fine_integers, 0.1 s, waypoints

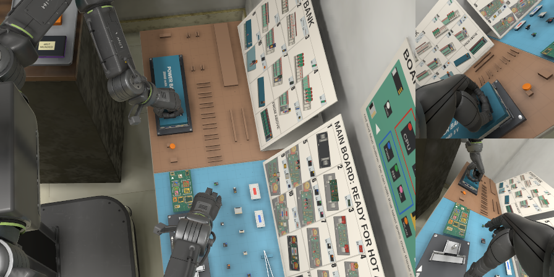R 463 -94 932, 0 1 -100, 42 91 1, 81, tips 13 -10 103, 18 89 104, 3 90 105, -10 90 102, -24 88 86. L 426 206 885, 1 0 -100, -100 -1 -1, 0, tips 14 -33 90, 16 -42 91, 5 -36 61, -8 -34 54, -18 -33 49. Base. Camera 417 -417 2140, 7 39 -92, 99 -16 1
46274,-9403,93211,6807,30666,114,8060,1257,-1039,10328,1770,8901,10426,336,8963,10527,-1049,8993,10217,-2360,8787,8574,42575,20561,88481,-22274,22128,-115,0,1425,-3340,8965,1615,-4243,9071,523,-3638,6123,-806,-3363,5437,-1782,-3292,4908,0,0,0

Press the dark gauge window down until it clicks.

46364,-9353,93200,6945,30637,127,8060,1252,-1034,10329,1776,8898,10428,330,8961,10529,-1056,8989,10218,-2366,8784,8576,42444,20675,87294,-22338,22174,-19,0,1528,-4059,8692,1714,-3634,8793,522,-3638,5839,-808,-3361,5311,-1721,-3291,4799,11,0,-4
